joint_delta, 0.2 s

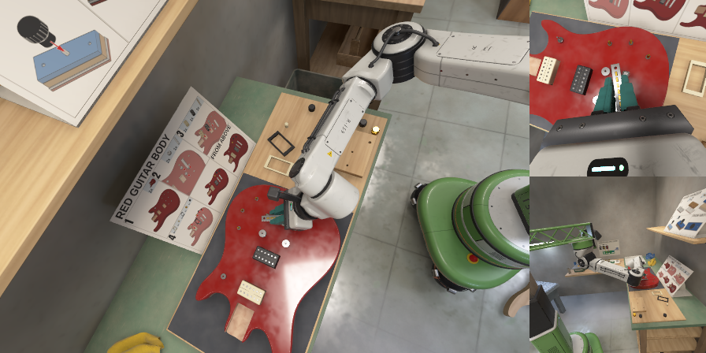R joints 55 72 -96 107 -144 70 65, 884 1 985, 63 -5 -78, -8 -100 -1, 15. Torso joints 527. Base. Camera 804 160 1678, 13 -37 -92, -98 8 -18

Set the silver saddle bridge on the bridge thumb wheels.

R401468546456445642636485 B500500500
